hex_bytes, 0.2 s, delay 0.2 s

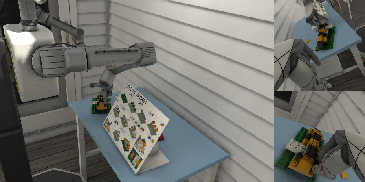R -158 754 1299, -1 100 0, -4 0 100, 3, tips 16 36 134, 17 63 135, 7 49 68, -11 47 60. L -349 669 1620, 0 100 0, -66 0 75, 26, tips 14 -21 134, 17 -80 135, 6 -47 80, -11 -44 71. Base. Camera 1572, 3 46 89, 100 -6 0

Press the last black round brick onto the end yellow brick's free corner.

7FF7D77F7800800800FFF8018167F98067ED7FA800800800800800800800800800800800800BF2800800800800800800800800800800800800800800800
